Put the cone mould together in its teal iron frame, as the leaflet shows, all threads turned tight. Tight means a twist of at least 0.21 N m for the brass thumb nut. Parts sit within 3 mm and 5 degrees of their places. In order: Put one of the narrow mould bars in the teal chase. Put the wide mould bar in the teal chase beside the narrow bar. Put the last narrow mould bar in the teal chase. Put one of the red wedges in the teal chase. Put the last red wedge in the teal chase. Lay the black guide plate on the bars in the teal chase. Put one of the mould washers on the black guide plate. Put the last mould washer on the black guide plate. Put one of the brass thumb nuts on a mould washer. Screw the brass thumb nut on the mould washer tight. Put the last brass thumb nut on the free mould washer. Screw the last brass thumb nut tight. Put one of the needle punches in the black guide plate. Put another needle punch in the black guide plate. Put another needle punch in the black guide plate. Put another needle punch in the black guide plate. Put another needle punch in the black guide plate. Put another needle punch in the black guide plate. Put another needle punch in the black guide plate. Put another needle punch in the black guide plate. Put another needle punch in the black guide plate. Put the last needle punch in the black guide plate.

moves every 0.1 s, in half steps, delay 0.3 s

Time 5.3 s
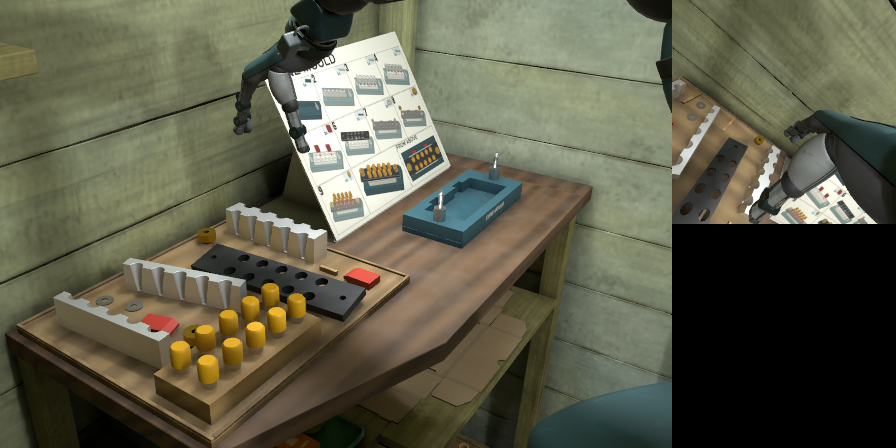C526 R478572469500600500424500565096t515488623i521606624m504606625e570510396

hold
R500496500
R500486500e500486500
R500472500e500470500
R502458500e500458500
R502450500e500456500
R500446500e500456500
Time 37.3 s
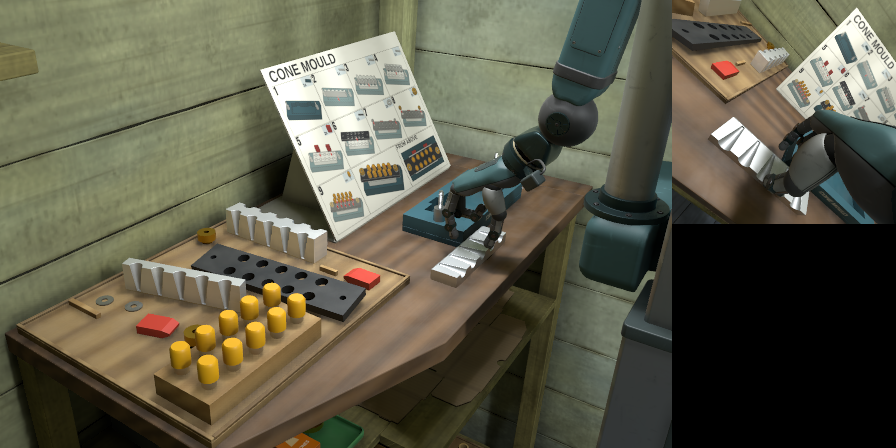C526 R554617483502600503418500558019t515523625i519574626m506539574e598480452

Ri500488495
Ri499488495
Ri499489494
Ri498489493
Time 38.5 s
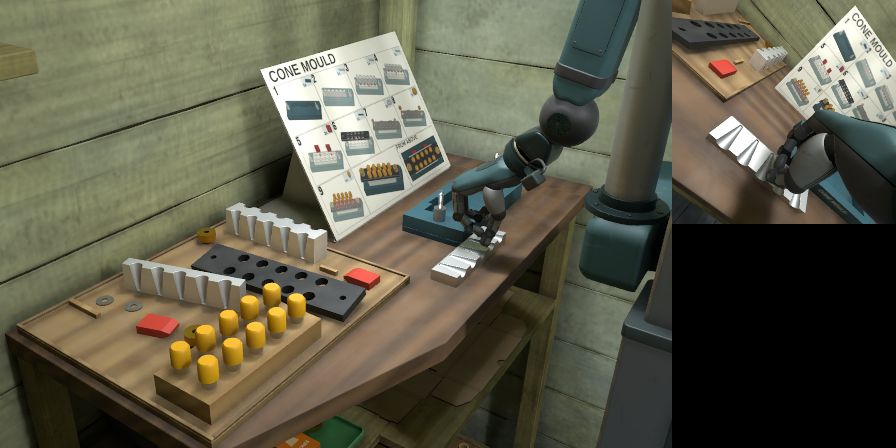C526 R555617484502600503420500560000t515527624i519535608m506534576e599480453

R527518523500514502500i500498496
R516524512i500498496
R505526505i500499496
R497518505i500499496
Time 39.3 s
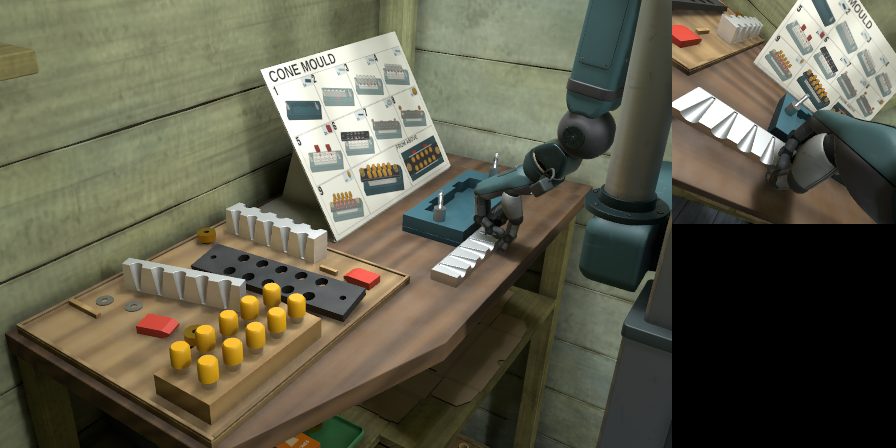C526 R564623492499600501431498572000t515527624i520532599m506534576e598484461

R493500504
R493498504i500499496
R495498503i500500496
Ri500500496
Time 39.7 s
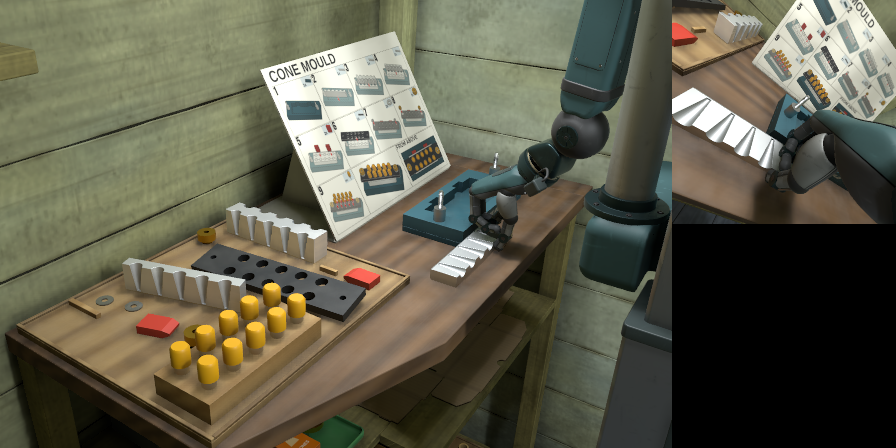C526 R562623493499600501431499572000t515525625i519531594m506534576e598485462

R498500501502500500500i500500496
Ri501500496
R498500500500500500500i501500496
Ri500501497
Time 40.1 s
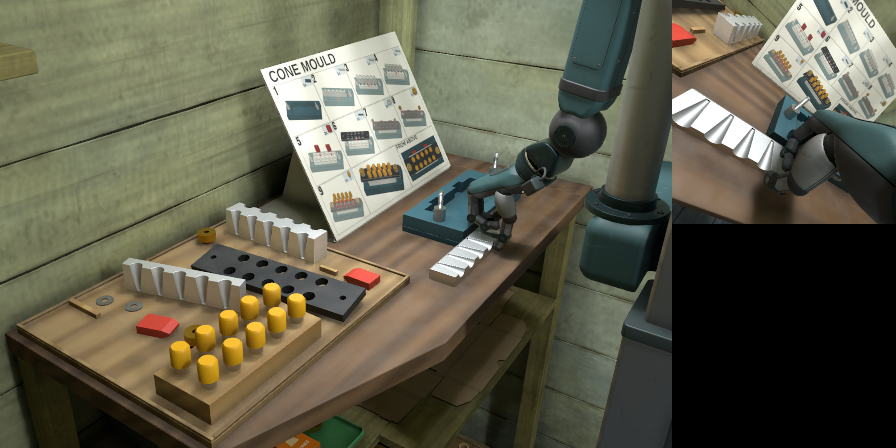C526 R562623494499600501431499572000t515523624i519530589m506534576e598485462

R500498502i500501497
Ri500501497
Ri500501497
Rt502505500i500501497
Ri500501497
Ri500501496
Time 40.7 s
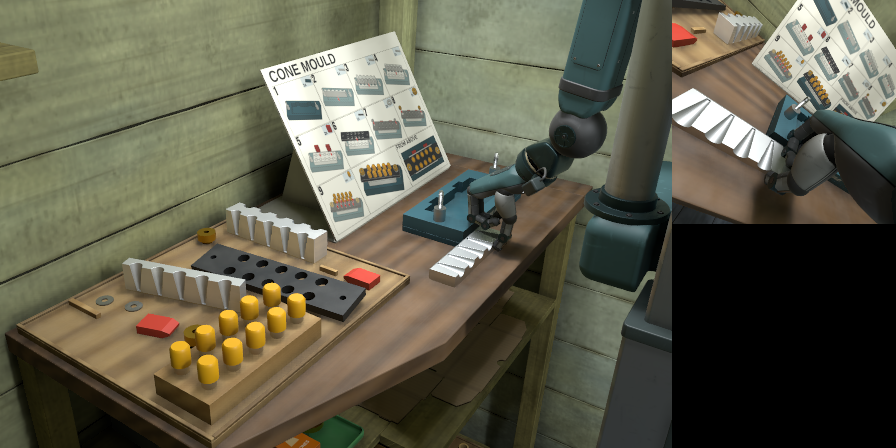C526 R562623494499600501430499572000t515523624i519532581m506534576e598485462

R498500501t503505499
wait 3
R497500503
R495498505
R493496504
R493492504
R495488505
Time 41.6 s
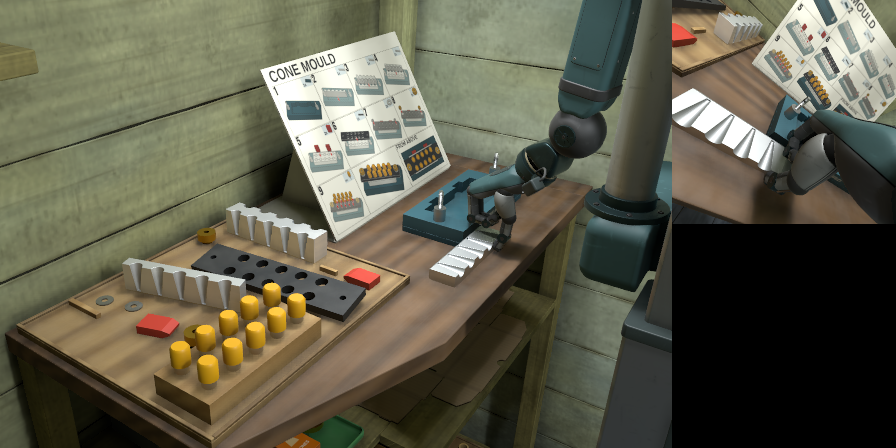C526 R561623494499600501430499572000t516523625i519533576m506534576e598485462

R497486503
R497486503
R495486503
R495486505t503509499
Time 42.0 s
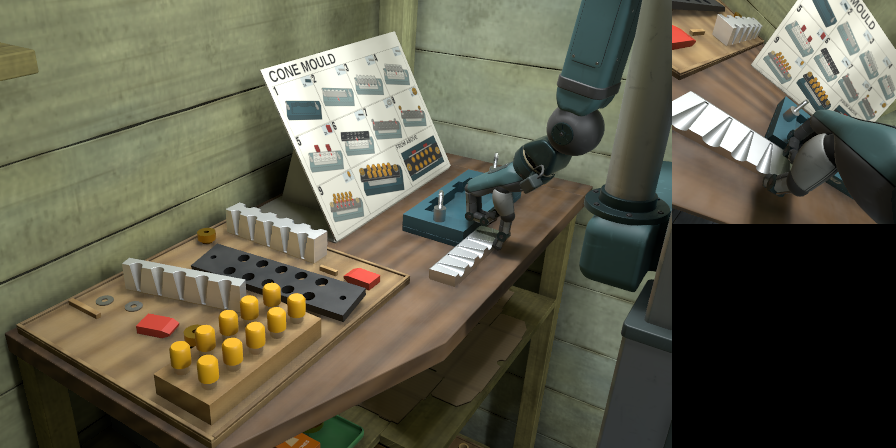C526 R561622494499600501430499572000t516520625i519533576m506534576e598484461

R495486505
R494488507
R492488506
R492488506
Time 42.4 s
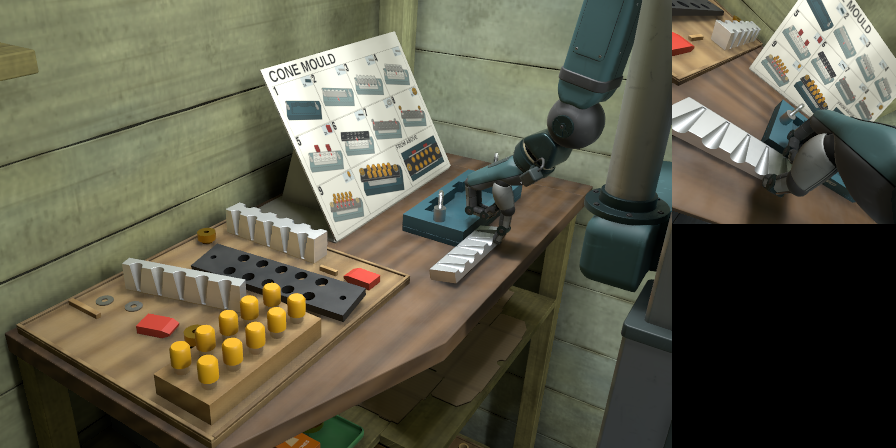C526 R560619494499600501430499572000t516519625i519533576m506534576e600482459

R492488506t503509499
R492490506
R490492508502498500500
R490494508
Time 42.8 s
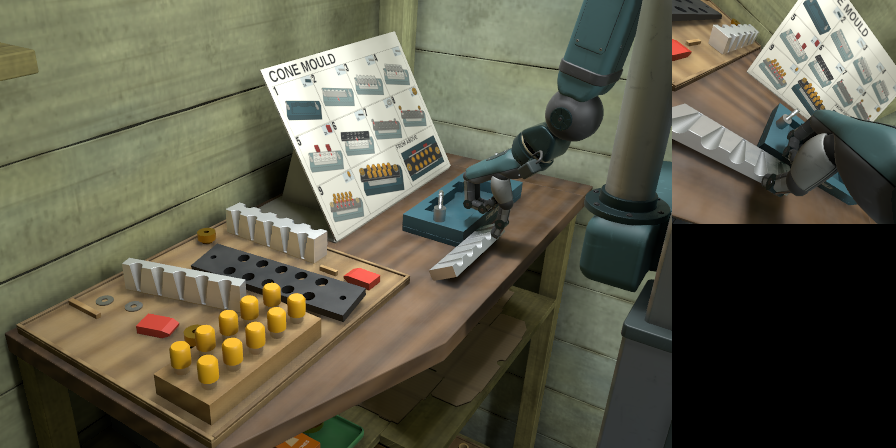C526 R560617495499600501430499572000t517519625i519533576m506534576e601481458

R489494510
R489496510
R487498509
R487500509
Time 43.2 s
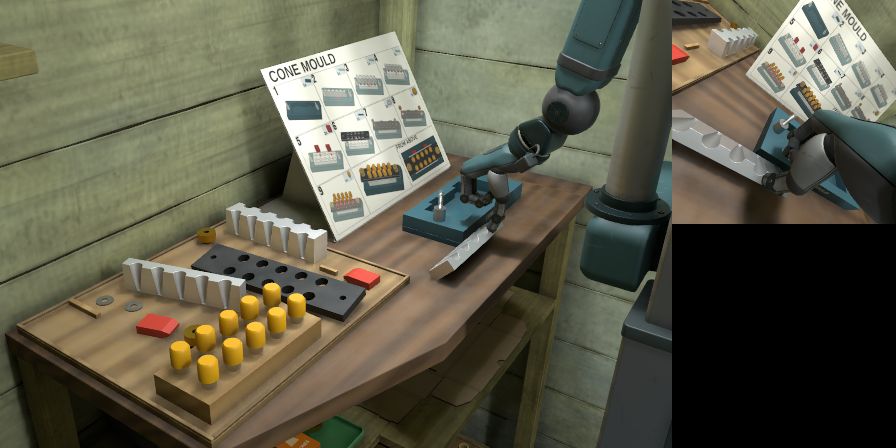C526 R558615496499600501430498571000t517520625i519533576m506534576e602480457

R487500509
hold
hold
hold
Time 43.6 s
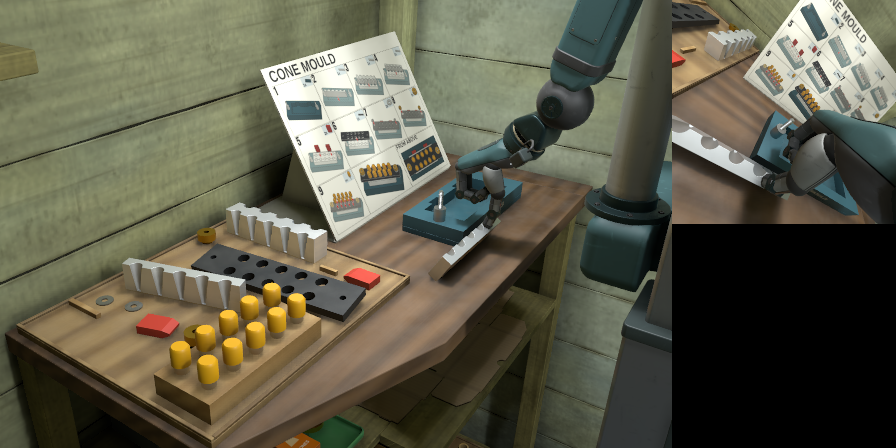C526 R556614497499600501429499571000t517518625i519533576m506534576e602480456

hold
hold
R497504503
hold
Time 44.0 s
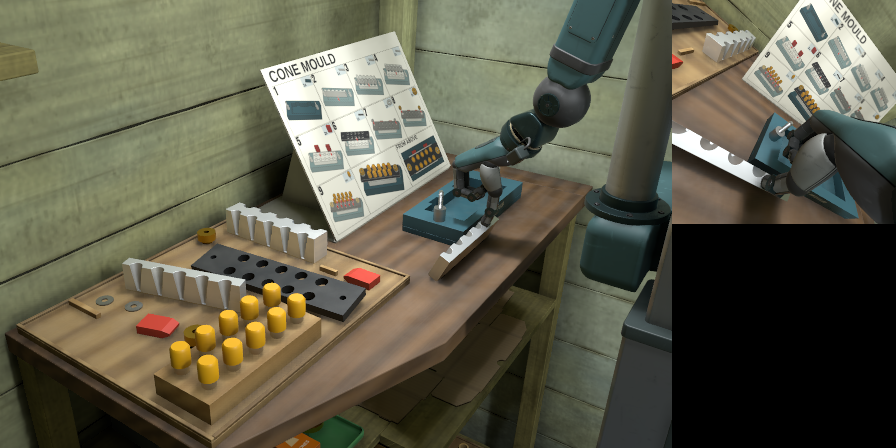C526 R556613498499600501429499571001t517518625i519533576m506534576e602480456

R497502503
hold
R497502503
R497502503
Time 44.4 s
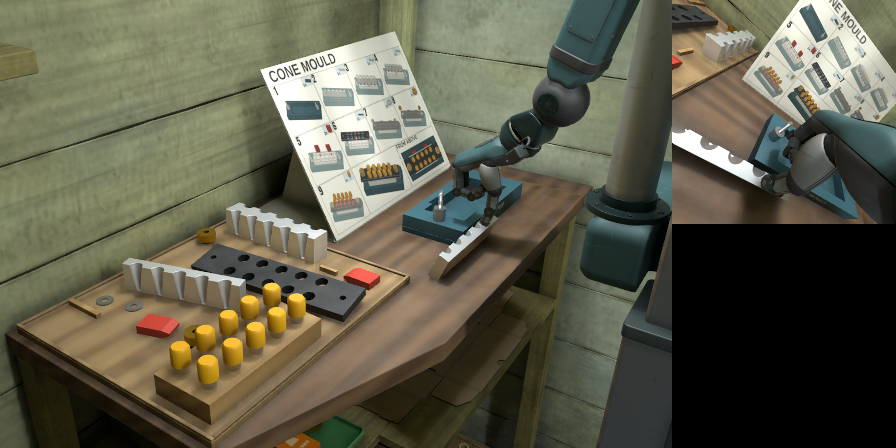C526 R555613498499600501429499571000t517518625i519533576m506534576e602479456

R495502505t502506499
R495504503500500500500
R495502503
R495502503
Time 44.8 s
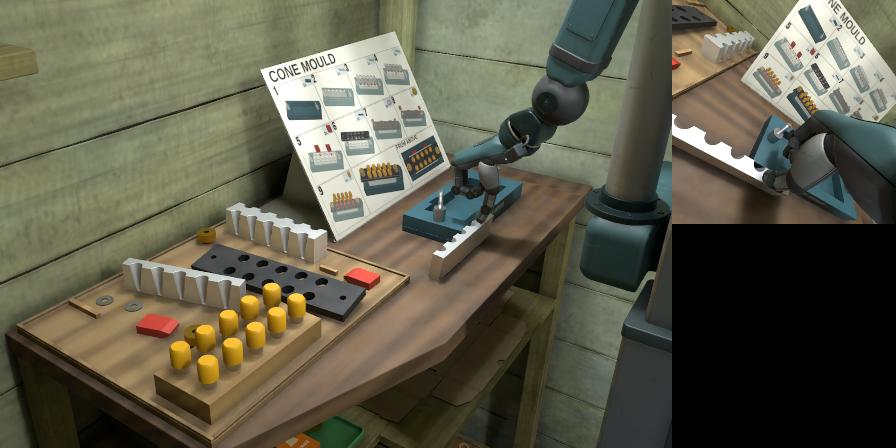C526 R555613498499600501429498571000t519526624i519533576m506534576e602479456

R495502503t501501500
R495502503
hold
hold
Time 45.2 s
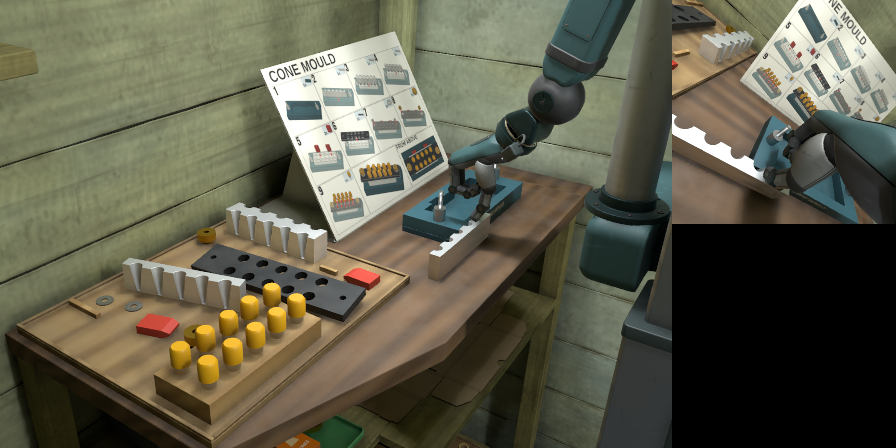C526 R554613499499600501429499571000t519527624i519533576m506534576e602480456

hold
R500490500
R500476500
R500468498t498502500
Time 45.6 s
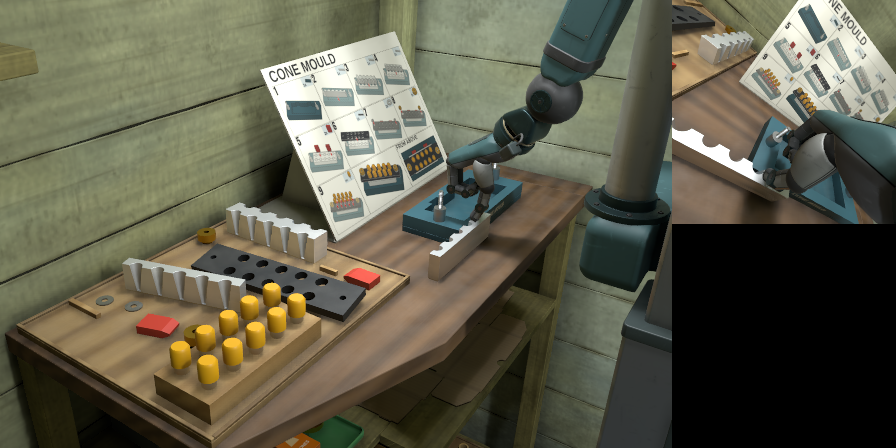C526 R553613499499600501429499571000t519525624i519533576m506534576e602480456

R500468492500498500500t495501500
R495472476500492498500t494501499
R493478461503488497500
R491484451501484496500
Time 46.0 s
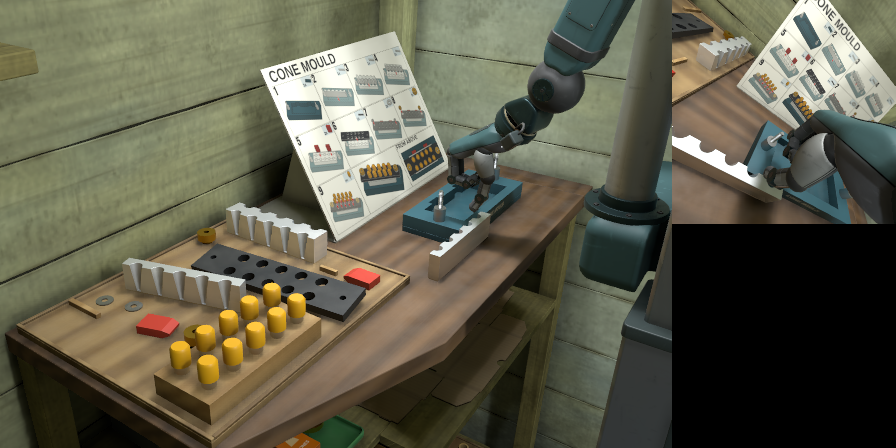C526 R553608499499600501429498571000t519528624i519533576m506534576e604477454

R492486449501484496500
R491488453500486498500
R491492461500488498500
R493496476
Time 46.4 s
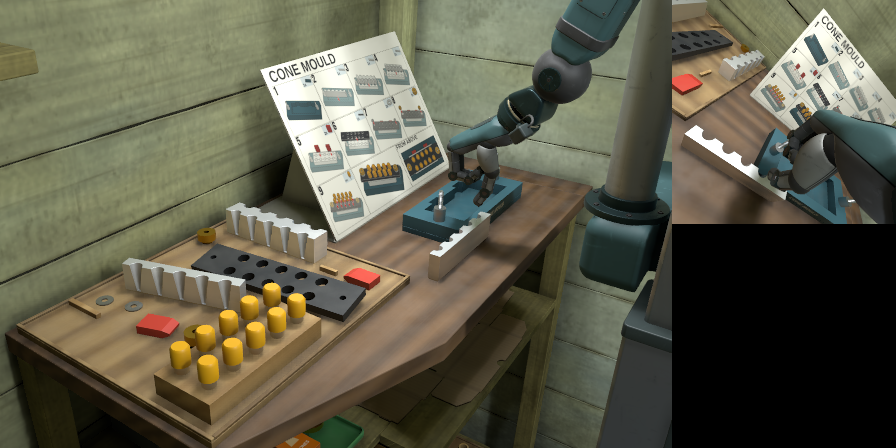C526 R552604491501600502423499564000t514529623i519533576m506534576e608474448

hold
hold
hold
Rt501496501i501507530m501509499
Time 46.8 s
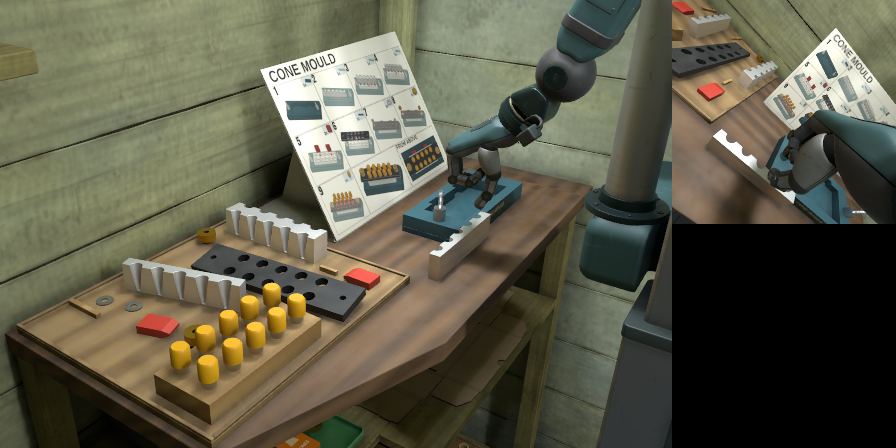C526 R551602485502600503419500558000t514529623i519533576m506534576e609472444

Ri496534549
hold
Rt501498500i495526518
hold
Rt500495500i499502500
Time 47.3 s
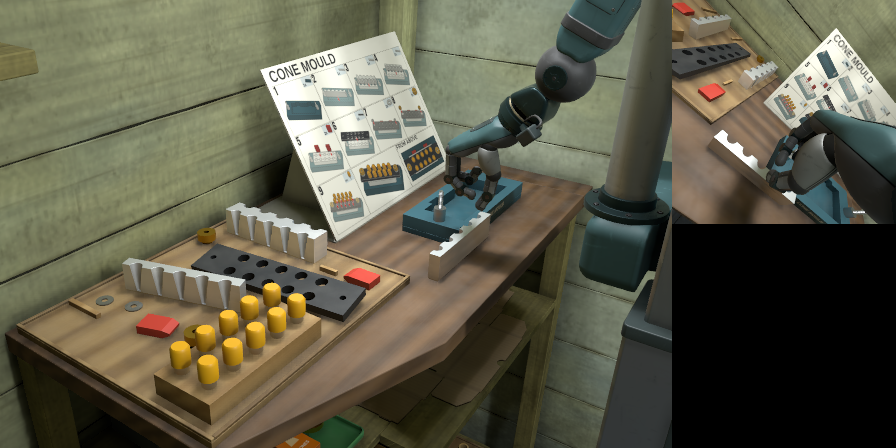C526 R551602485502600503419500558006t515526624i519550618m506542574e609472443

Rt500502499i500494498m500500498
Rt500501500i499500500m499500500
Rt500504501i500501501
Rt500503501m500500501
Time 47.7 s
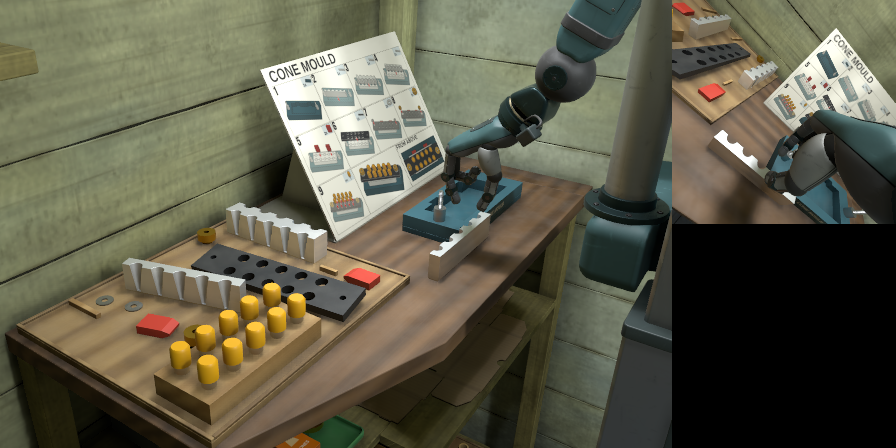C526 R551602485502600503419500558017t515523624i515566625m507543575e609472443

Rt501509498i502492498m500500499
Rt500502500i499500500m501500500
Ri499502500m500501500
Rm500500501
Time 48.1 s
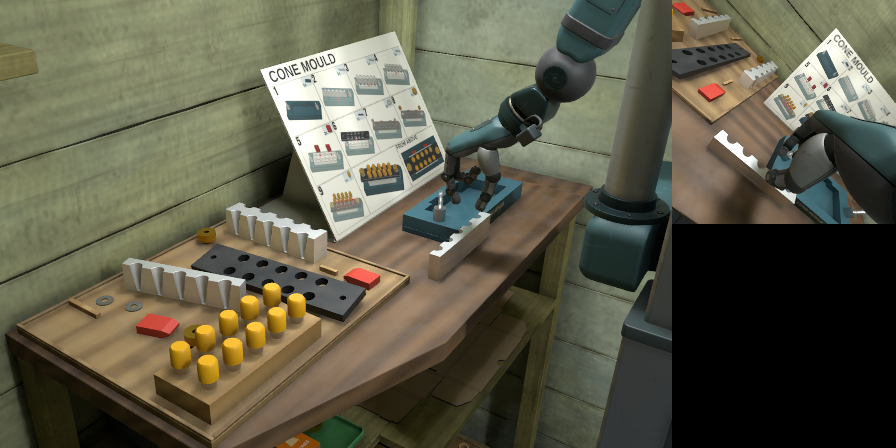C526 R551602485502600503419500558013t515527625i515566625m506543574e609472443

hold
hold
R500522498500498500500
R501546496500496498500
R499560498m500500499
